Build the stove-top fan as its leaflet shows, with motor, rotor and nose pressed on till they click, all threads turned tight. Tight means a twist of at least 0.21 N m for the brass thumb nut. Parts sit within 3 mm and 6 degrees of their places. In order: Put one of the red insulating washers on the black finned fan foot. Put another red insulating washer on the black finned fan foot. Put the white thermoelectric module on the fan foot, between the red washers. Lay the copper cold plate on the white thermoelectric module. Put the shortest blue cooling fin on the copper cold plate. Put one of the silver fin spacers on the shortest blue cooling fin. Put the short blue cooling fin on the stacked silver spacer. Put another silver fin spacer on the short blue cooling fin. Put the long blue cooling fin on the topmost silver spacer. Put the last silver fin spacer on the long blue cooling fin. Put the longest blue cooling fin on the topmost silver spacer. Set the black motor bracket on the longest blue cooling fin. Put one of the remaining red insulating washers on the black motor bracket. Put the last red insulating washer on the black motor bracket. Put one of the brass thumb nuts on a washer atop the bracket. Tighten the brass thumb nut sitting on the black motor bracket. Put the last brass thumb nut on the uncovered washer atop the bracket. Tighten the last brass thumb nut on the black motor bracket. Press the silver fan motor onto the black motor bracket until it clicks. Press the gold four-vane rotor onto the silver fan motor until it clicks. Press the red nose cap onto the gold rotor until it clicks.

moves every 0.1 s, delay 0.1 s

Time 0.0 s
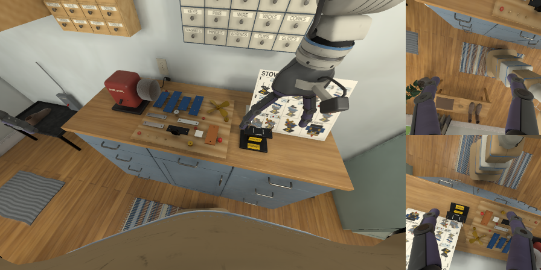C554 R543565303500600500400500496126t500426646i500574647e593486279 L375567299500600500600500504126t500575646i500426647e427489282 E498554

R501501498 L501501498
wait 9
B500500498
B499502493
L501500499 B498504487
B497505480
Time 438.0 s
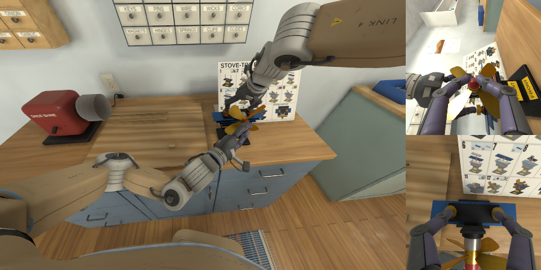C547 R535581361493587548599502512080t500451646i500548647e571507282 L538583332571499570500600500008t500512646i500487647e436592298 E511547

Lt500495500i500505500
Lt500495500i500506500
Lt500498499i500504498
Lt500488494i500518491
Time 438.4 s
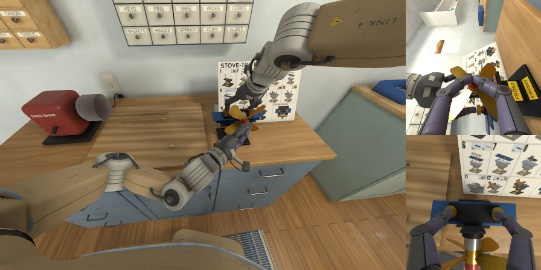C547 R535581361493587548599502512080t500451646i500548647e571507282 L538583332571499570500600500000t500507646i500492647e436592298 E511547

Lt500485492i500523487
Lt500492497i500513495
Lt500498499i500504498
hold
Rt500506500 Lt500498499i500504498
hold
hold
Rt500505501i500498501 Li500504498
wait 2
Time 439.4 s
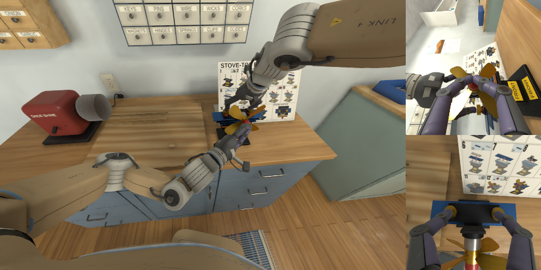C547 R535581361493587548599501512080t500451646i500548647e570507282 L538583332571499570500600500000t500506646i500493646e436592298 E511547

Ri500499501 Lt500498499
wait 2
L500502500
L500502502
L500502502
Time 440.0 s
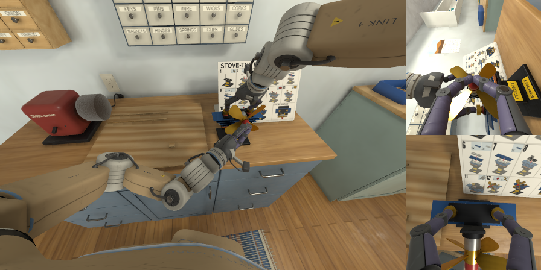C547 R535581361493587548599502512080t500451646i500548647e571507282 L538583332571499570501600500000t500507646i500493646e436592298 E511547

L500501502
L500501502i500503499
L500501502
L500501502
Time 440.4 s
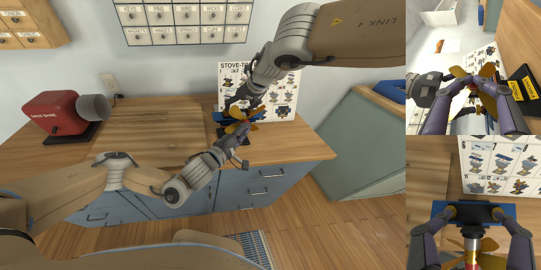C547 R535581361493587548599502512080t500451646i500548647e571507282 L538583333571499570500600500000t500507646i500493646e435592298 E511547

Ri500500501 L500501503
hold
Rt500505500 L499501504t500498499
L499501505
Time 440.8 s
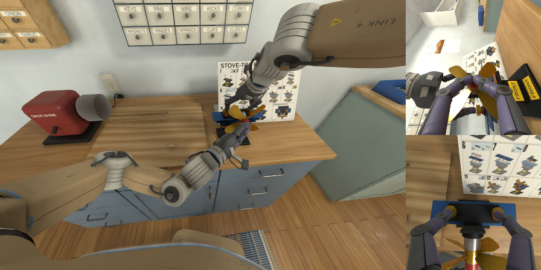C547 R535581361493587548599502512080t500451646i500548647e570507282 L538583334571499570501600500000t500507646i500493646e435591299 E511547

L499501505
L499501505t500488494i500518491
L499502506t500478486i500532479
L499502506t500473482i500538472
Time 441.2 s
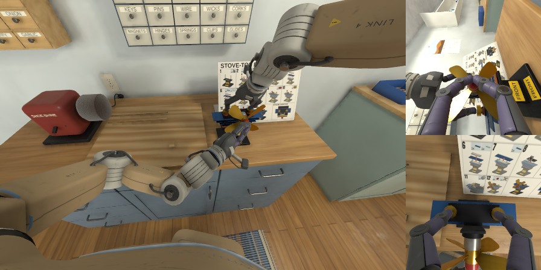C547 R535581361493587549599501512080t500451646i500548647e570507283 L538583334572499570501600501000t500505645i500494645e434591299 E511547

L499502507
hold
L498502508t500475484
Ri500501500 Li500538473
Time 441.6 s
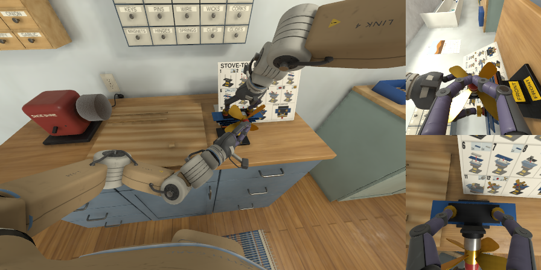C547 R535581361493587549599501512080t500451646i500548647e570507283 L538583335572499569501600501000t500504644i500494645e434591300 E511547

R500501500500500500500 L500501500500500500500t500474484i500539473
L499502500500499500500
hold
Rt500497500 Li500539472
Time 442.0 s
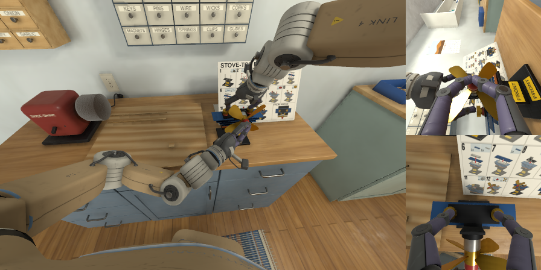C547 R535581361493587549599502512075t500456646i500548647e570506281 L538583334572499569501600501000t500503644i500494646e434591298 E511547

Rt500496500
hold
Rt500498500
L498501499499498501500t500482488i500531479
Rt500498500 L497501497499497501500t500501497i500508494
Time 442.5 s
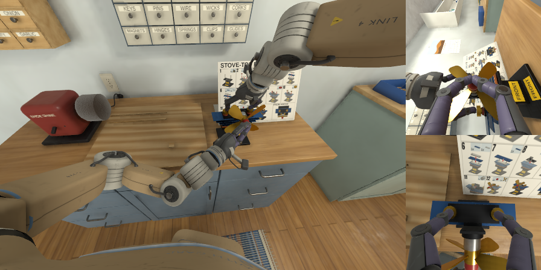C547 R535581361493587549599501512078t500453646i500548647e570506281 L538583333572499570501600501000t500503644i500494646e434591298 E511547

Lt500517501i500487500
Rt500497500 Lt500519502i500482502
Li500482502
Li500490501
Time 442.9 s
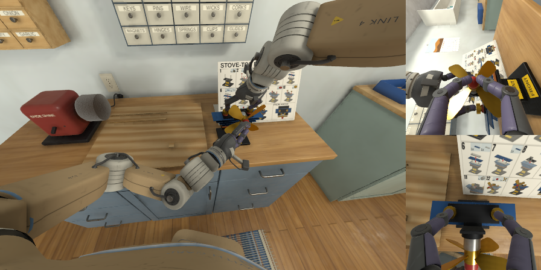C547 R535581360493587549599501512079t500453646i500548647e570506281 L537583333570500571500600500014t500517645i500486645e435592297 E511547

Rt500497499
Rt500496499 L500501499
L499501500
L499500501
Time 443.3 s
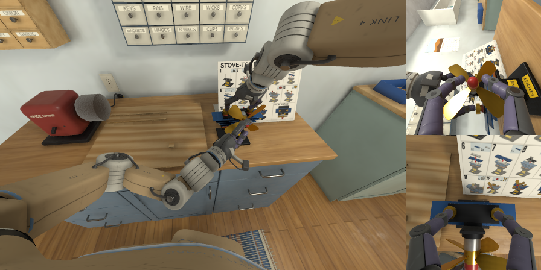C547 R535581360493587549599501512079t500452646i500548647e570506281 L537583333570500571500600500031t500524646i500476646e435592297 E511547

Rt500496500 L499500501
L499501502
L499501504
L499501505
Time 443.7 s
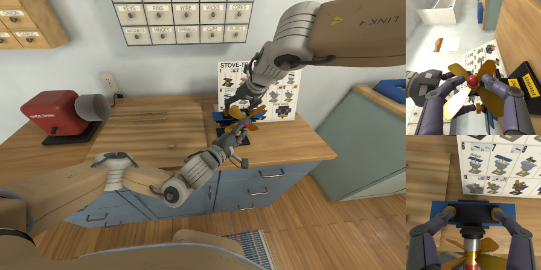C547 R535581360493587549599501512079t500452646i500548647e570506281 L537583334570500571500600500031t500524646i500476646e434592297 E511547

Rt500495500 L499501505
L499500505
Rt500497500 L499500504
Rt500502500 L499501502
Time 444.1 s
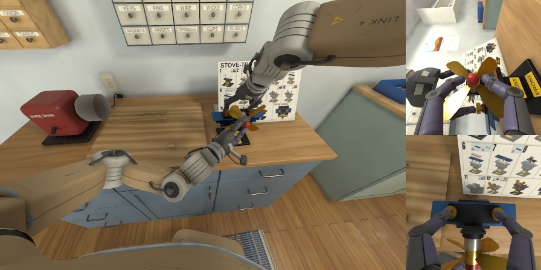C547 R535581360493587549599501512084t500448646i500549647e570506281 L536583337570500572500600500031t500524646i500476646e433591298 E511547

Rt500503500i500499499
L500501499
hold
Rt500502500
Rt500503501i500500501
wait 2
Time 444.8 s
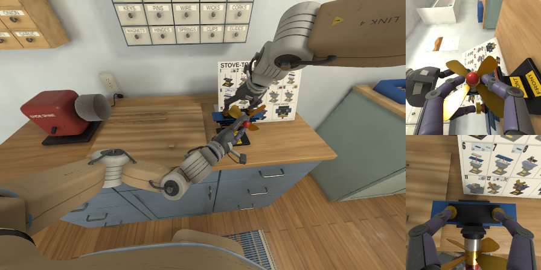C547 R535581360493587549599502512081t500451646i500548646e570506281 L536583338570500571500600500031t500524646i500476646e433590299 E511547

R501502499
Rt500502500 Lt500494500i500504500
hold
Lt500494500i500504501
Rt500502500 Lt500494500i500504500
Lt500497499i500503499
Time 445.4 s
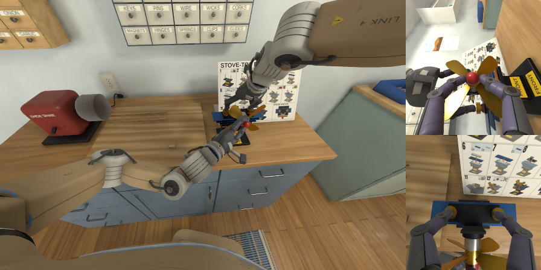C547 R535581360493587549599502512080t500451646i500548647e570506281 L536583338570500571500600500024t500519646i500479646e433590299 E511547

Lt500489495i500516493
Lt500481491i500528487
Lt500477489i500534483
Lt500478489
Lt500477489
hold
hold
Rt500502499
Ri500501500
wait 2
L500500497
